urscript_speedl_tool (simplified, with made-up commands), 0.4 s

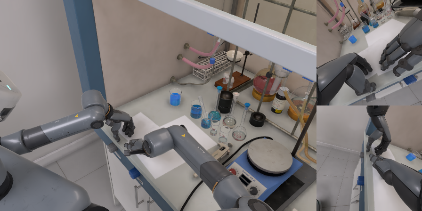R -68 796 634, -15 98 -12, -22 8 97, 28, tips 58 103 74, 33 142 96, 6 153 101, -22 144 97. L -136 780 764, -1 99 -11, -73 -8 -68, 34, tips 17 -21 123, 26 -72 125, 6 -71 124, -15 -72 121. Camera 799, 0 63 77, 100 -1 0

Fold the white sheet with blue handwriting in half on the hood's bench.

right: speedl(in_tool([0.003, -0.013, -0.058, -0.01, 0.00, 0.02]), a=5)
right: rq_move(186)
right: set_thumb([0.000, 0.000, 0.000])
right: set_index([0.000, 0.000, 0.000])
right: set_middle([0.000, 0.004, -0.004])
right: set_ring([0.000, 0.000, 0.000])
left: speedl(in_tool([0.001, 0.013, -0.075, 0.01, 0.00, -0.01]), a=5)
left: rq_move(139)
left: set_thumb([0.000, 0.019, -0.001])
left: set_index([0.002, -0.020, -0.002])
left: set_middle([0.000, -0.017, -0.001])
left: set_ring([-0.002, -0.018, 0.000])
